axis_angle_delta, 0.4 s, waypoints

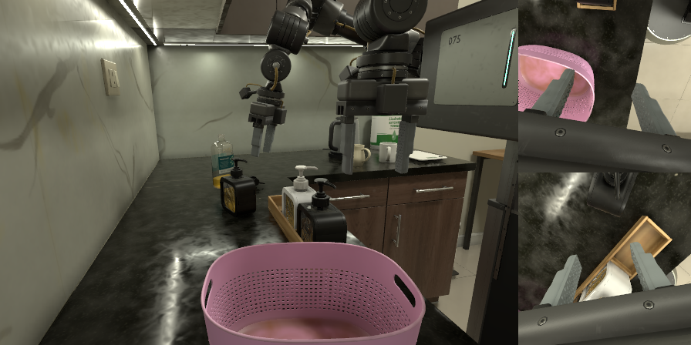R 560 -168 201, 17 -9 -98, -55 -84 -1, 60. L 434 183 231, 1 1 -100, -100 9 -1, 70. Camera 651 585 331, -11 -96 -25, -99 12 -3

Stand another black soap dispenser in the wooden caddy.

right position: 6.5 -8.3 -1.2; rotation: 0.43 0.66 -0.62 14.1
left position: 0.0 0.0 0.0
